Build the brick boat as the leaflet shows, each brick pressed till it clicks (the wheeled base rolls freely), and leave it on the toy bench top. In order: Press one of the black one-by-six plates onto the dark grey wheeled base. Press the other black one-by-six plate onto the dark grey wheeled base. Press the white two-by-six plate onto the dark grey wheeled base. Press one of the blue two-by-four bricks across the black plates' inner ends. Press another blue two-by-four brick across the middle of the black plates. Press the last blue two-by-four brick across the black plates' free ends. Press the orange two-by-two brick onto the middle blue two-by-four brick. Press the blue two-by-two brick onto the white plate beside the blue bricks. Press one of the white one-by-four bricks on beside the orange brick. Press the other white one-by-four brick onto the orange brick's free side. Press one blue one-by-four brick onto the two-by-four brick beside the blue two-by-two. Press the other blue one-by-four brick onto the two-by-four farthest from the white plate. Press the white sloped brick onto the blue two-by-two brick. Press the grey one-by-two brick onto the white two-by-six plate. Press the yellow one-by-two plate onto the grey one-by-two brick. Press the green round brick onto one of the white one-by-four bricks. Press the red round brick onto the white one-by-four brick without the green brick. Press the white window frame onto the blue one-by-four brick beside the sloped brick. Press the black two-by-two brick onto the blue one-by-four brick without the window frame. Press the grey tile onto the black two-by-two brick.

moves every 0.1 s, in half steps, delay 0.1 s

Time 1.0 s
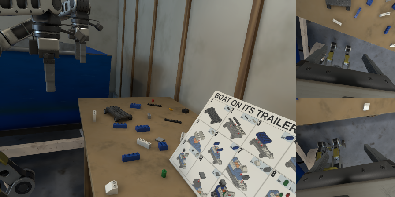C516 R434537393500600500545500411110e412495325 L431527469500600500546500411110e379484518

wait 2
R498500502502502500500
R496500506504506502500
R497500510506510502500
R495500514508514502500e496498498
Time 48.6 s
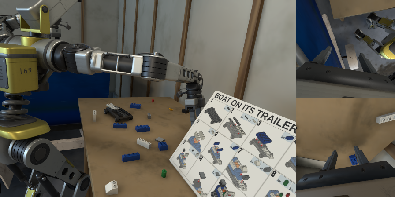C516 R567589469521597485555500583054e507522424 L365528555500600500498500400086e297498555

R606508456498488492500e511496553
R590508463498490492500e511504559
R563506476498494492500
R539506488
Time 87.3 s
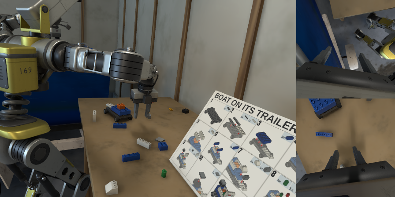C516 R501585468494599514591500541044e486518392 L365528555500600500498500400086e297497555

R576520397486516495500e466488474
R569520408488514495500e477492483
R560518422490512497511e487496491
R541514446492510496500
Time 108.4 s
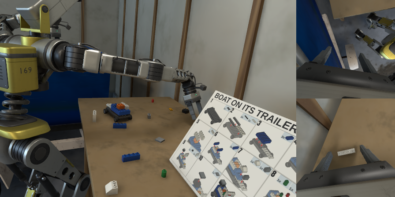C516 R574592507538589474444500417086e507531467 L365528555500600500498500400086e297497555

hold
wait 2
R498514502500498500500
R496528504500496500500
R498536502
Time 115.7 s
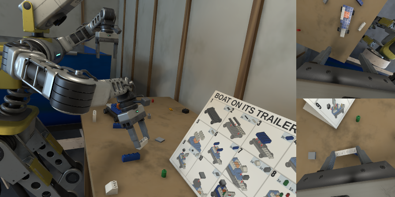C516 R503590420542589481458500409062e462531362 L446528531500600500420500440086e405497585

R480476543500484500500
R468470576500472500500
R456472603500462500500
R449474615500458500500e544492574
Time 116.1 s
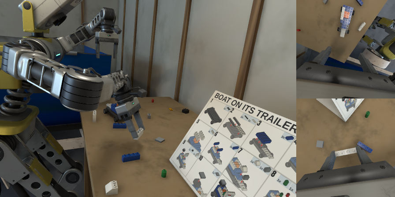C516 R498585433545589488474500404062e465531366 L446528531500600500420500440086e405497585

R449476619500458500500e545488584
R447478619500456502500
R447480619500456502500
R447480619500456500500
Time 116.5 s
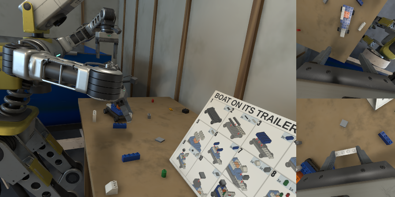C516 R486580459546589503506500400062e475529384 L446528531500600500420500440086e405498585

R447482619500456500500e518490599
R445486619502456500500e510490598
R445490617502456500500e502494596
R450496607500460502500e495498588
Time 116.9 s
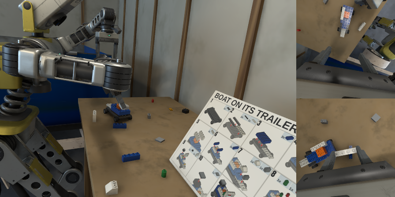C516 R475576486543589518539500408062e479528407 L446528531500600500420500440086e405497585

R457502591500468502500e492500573
R471508562502478500500
R484512535502486500500
R493512516502492500500
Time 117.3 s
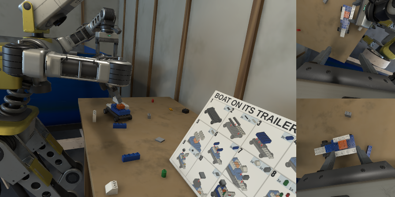C516 R467577503537589526558500419062e478528423 L446528531500600500420500440086e405497585

R496510506
R498506502
hold
hold
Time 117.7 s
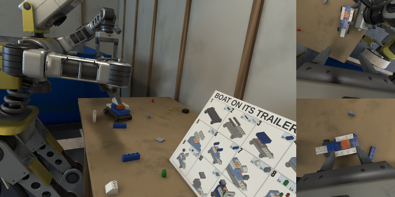C516 R466579505537589528560500420062e477529425 L446528531500600500420500440086e405497585

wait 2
R500510498498502500500
R500518496498504500500
R502522498500504500500
R502520500
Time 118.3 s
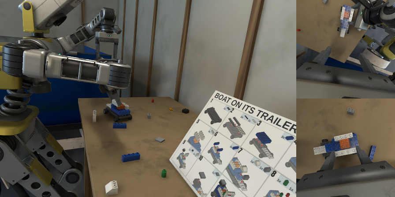C516 R466581504537589526559500419062e477530425 L446528531500600500420500440086e405497585

R502516502
R502510502
R502506502
R502504500
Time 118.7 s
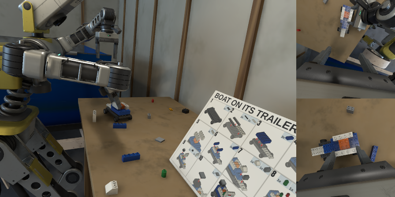C516 R466584505537589526558500419062e477532425 L446528531500600500420500440086e405497585

hold
R500500500
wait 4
R500500502
R500504502
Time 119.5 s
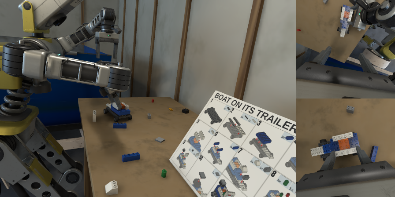C516 R467585505537589526558500419062e477533425 L446528531500600500420500440086e405497585

R500508500
R500514500
R500518498
R500522498
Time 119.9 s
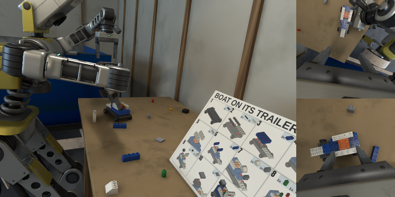C516 R466586505538589527558500419062e477533425 L446528531500600500420500440086e405497585

R500522498
hold
R502522496
hold
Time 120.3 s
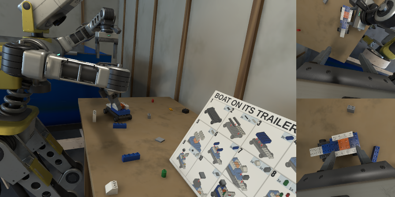C516 R466586505538588527558500419062e477534425 L446528531500600500420500440086e405497585

hold
hold
R500512498
R500504500498500502513
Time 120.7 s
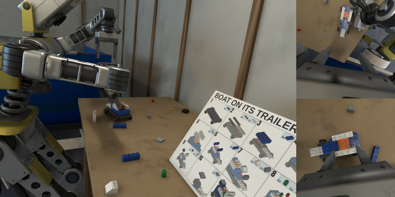C516 R466586505538588527558500419062e477534425 L446528531500600500420500440086e405497585

R500502500
hold
R498498500
hold
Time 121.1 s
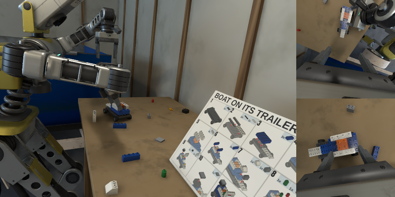C516 R466586505538589527558500419075e477534425 L446528531500600500420500440086e405497585

hold
R502474496500502502500
R505452486498508502500e506468494 L502502498
R519458443494528506500e510472467 L511512481500506500500
R532474400493550512511e512490435 L520528461500512500500
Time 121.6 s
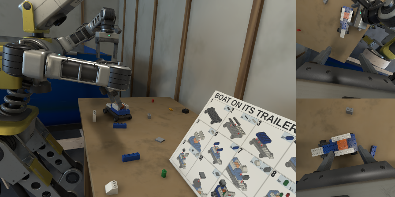C516 R467580502538589524554500416075e478529422 L447528530500600500419500441086e406497584

R539486378495562516500e509498417 L533548440500516500500
R537490374495566516500 L540564428500518500500
R537492374495566518500 L544574421500520500500
R537492376499566518500e490488398 L543578419500522500500
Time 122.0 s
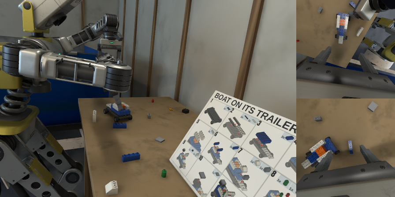C516 R474577479534594506516500401086e479529408 L453538519500600500413500450086e416497579

R535492376501566518500e482476391 L543582419500522500500
R533494378503566518500e471482387 L542584421500522498500
R535494380505564518500e460496388 L542586423498520498500
R535494382507564516500e450500393 L542588427498520500500
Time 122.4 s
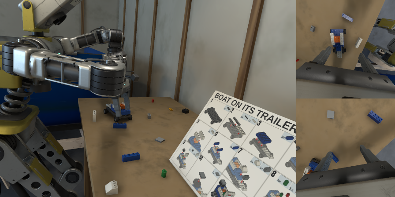C516 R482575452520598493466500406086e475526383 L462556501500600501406500465086e434501567

R535496382509566514500e442496401 L540590432500518498500
R534496386511564513500 L536594436500516498500
R530496400511556511500 L531590446500514498500
R525500418508546508500 L524582459500512500500e528540456
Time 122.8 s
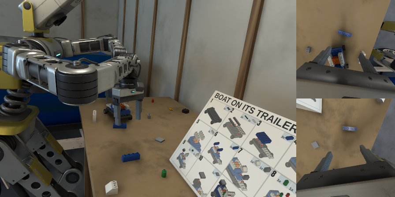C516 R490573423504600496422500437086e458526358 L471578484500600500402500480086e449513550

R519502445506530504500 L517562475498508500500
R512502467504518502500 L509540487
R505502484502510502500 L504524496500500498500
R502504492500506500500 L500516500
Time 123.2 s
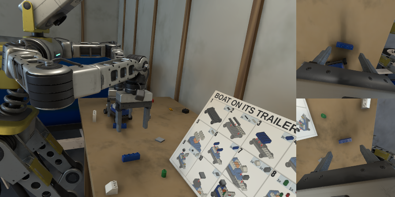C516 R493574412500600500411500455086e453526353 L474590479499600500401499485086e451518546

R502502496500502500500
hold
R500500500
hold
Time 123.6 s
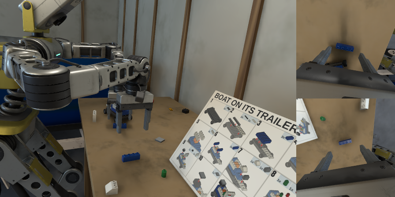C516 R494574411500600500410500457086e452526352 L474592479500600500401500485086e452519545

hold
L504514502
L506528502
L504534502
L502532502
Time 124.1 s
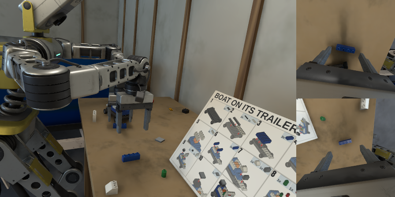C516 R494574411500600500410500457086e452526352 L474596479500600500401500485086e452521545

L500524500
L500516498
hold
L500502500
